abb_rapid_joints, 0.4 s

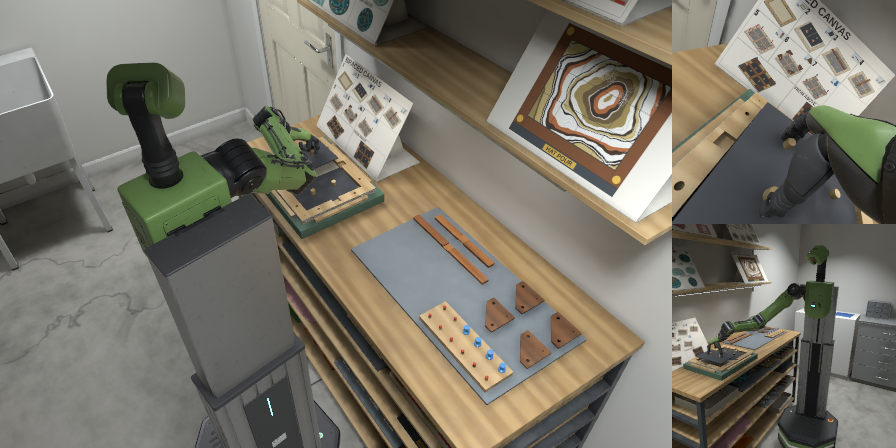R joints 23 42 70 -94 79, 462 -587 98, -5 -1 -100, -11 -99 2, 88, tips 15 -4 125, 23 97 127, 7 101 125, -10 43 56. Torso joints 819. Base. Camera -885 264 1294, 58 -42 -70, -63 -77 -6
MoveAbsJ [22.9,41.7,69.8,-93.5,78.6], vmax, fine, tool0;
g_MoveTo 87.9;
Set_thumb [14.9,-3.7,124.6];
Set_index [23.3,97.4,126.6];
Set_middle [6.8,101.0,125.1];
Set_ring [-9.9,43.0,55.6];
Set_torso [818.6];
Set_base [0.0,0.0,0.0];

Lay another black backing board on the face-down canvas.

MoveAbsJ [22.0,41.0,68.2,-90.7,80.5], vmax, fine, tool0;
g_MoveTo 72.9;
Set_thumb [14.4,6.3,125.9];
Set_index [22.3,96.7,126.7];
Set_middle [7.2,91.0,125.3];
Set_ring [-9.9,42.6,56.0];
Set_base [0.1,0.0,0.0];
